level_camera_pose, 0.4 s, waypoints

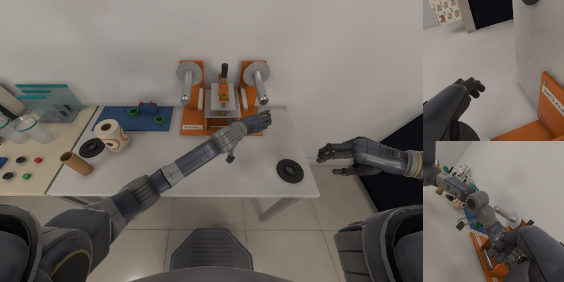R 337 407 208, -41 88 24, -76 -47 44, 49, tips 15 15 125, 24 79 126, 6 79 125, -10 40 66, -21 39 59. L 154 501 469, 1 42 91, -100 0 1, 96, tips 14 35 108, 21 -128 108, 4 -126 111, -14 -127 108, -33 -117 92. Base. Head 0 54. Camera 669, 0 81 58, 100 0 0
R584602302459588524424453544049t500500500i500500500m500500500r500500500l500500500 L539625367501542591400500501096t500500500i500500500m500500500r500500500l500500500 B500500500 E500500

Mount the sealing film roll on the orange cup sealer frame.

Rt500499500m500500501 L535624365500545589400504498096t501488508i500511509m500508508r501509507l504500500
